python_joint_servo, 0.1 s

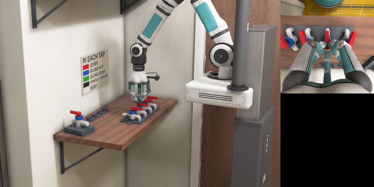R joints -6 21 125 -1 33 -35, 477 41 97, 0 -1 -100, 74 67 -1, 19, tips 0 -17 147, 17 -5 147, 10 14 147, -10 14 147, -17 -6 147. Torso joints 705. Base. Camera -485 1873 666, 45 -86 -25, -89 -46 0
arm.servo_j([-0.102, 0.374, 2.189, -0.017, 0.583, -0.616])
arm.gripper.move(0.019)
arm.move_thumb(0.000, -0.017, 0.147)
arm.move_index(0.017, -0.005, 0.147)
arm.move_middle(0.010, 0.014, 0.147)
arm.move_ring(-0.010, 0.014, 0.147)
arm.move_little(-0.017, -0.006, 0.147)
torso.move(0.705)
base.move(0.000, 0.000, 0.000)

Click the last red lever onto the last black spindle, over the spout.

arm.servo_j([-0.101, 0.371, 2.197, -0.014, 0.571, -0.621])
arm.gripper.move(0.012)
arm.move_thumb(0.000, -0.013, 0.147)
arm.move_index(0.012, -0.004, 0.146)
arm.move_middle(0.007, 0.010, 0.146)
arm.move_ring(-0.007, 0.010, 0.146)
arm.move_little(-0.012, -0.004, 0.147)
